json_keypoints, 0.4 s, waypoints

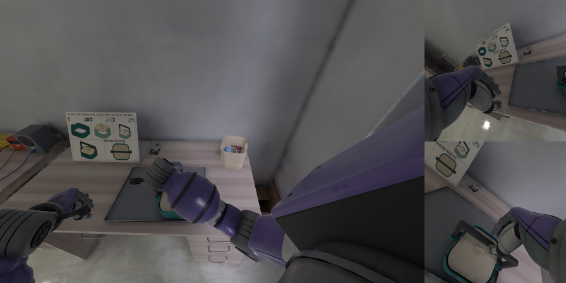R 475 -127 162, 0 0 -100, 83 -56 0, 27, tips 15 27 125, 21 68 125, 4 69 125, -12 70 121. L 491 144 222, 13 -3 -99, -99 1 -13, 13, tips 15 -33 124, 24 -61 125, 6 -61 125, -10 -40 66. Base. Head -36 40. Camera 99 -50 673, 62 -45 -64, -59 -81 0
{"right": {"points": [474.4, -126.7, 281.7, 455.2, -113.9, 161.6, 493.9, -139.8, 161.7], "thumb": [15.4, 26.7, 124.6], "index": [20.6, 68.0, 125.4], "middle": [4.2, 68.5, 125.1], "ring": [-12.0, 69.9, 121.2]}, "left": {"points": [476.0, 147.3, 341.4, 474.8, 143.8, 220.4, 507.4, 143.4, 224.5], "thumb": [14.8, -32.8, 124.1], "index": [24.1, -60.6, 125.4], "middle": [6.4, -60.7, 125.0], "ring": [-9.8, -40.3, 66.1]}, "base": [0.0, 0.0, 0.000], "head": [-0.629, 0.697]}

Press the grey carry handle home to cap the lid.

{"right": {"points": [474.6, -126.6, 263.1, 461.0, -117.1, 143.0, 488.9, -135.8, 143.1], "thumb": [15.5, 31.0, 124.7], "index": [20.6, 59.6, 125.4], "middle": [4.2, 60.6, 125.1], "ring": [-12.5, 63.1, 121.2]}, "left": {"points": [475.9, 147.3, 341.7, 474.6, 143.8, 220.6, 507.6, 143.4, 224.9], "thumb": [14.7, -33.0, 124.0], "index": [24.0, -61.3, 125.3], "ring": [-9.8, -40.6, 66.0]}}
